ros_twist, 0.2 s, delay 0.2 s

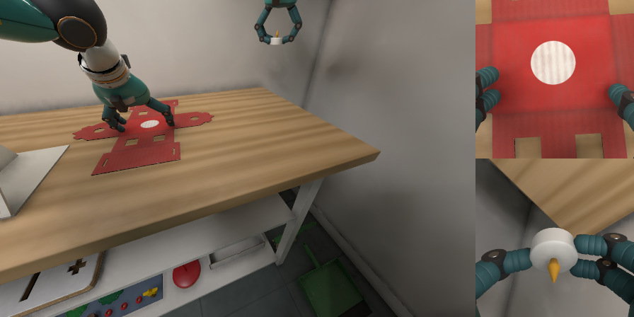R 645 -482 174, 17 -19 -97, 75 66 1, 30, tips 0 -26 130, 12 23 130, -12 20 130. L 618 -41 21, 51 -15 -85, -35 -93 -5, 101, tips 0 59 145, 12 -58 147, -12 -59 146. Base. Head -32 39. Camera 173 -45 205, 66 -41 -63, -53 -85 0

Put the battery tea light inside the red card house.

right_twist: {linear: {x: 0.000, y: 0.000, z: 0.000}, angular: {x: 0.00, y: 0.00, z: 0.00}}
right_gripper: {position: 0.015}
right_thumb: {thumb_x: 0.000, thumb_y: 0.000, thumb_z: 0.000}
right_index: {index_x: 0.000, index_y: 0.000, index_z: 0.000}
right_middle: {middle_x: 0.000, middle_y: 0.000, middle_z: 0.000}
left_twist: {linear: {x: -0.046, y: -0.045, z: 0.000}, angular: {x: 0.01, y: 0.01, z: 0.06}}
left_gripper: {position: 0.103}
left_thumb: {thumb_x: 0.000, thumb_y: 0.008, thumb_z: 0.004}
left_index: {index_x: 0.000, index_y: 0.000, index_z: 0.000}
left_middle: {middle_x: 0.000, middle_y: 0.000, middle_z: 0.000}
cmd_vel: {linear: {x: 0.000, y: 0.000}, angular: {z: 0.00}}
head: {pan: 0.00, tilt: 0.00}
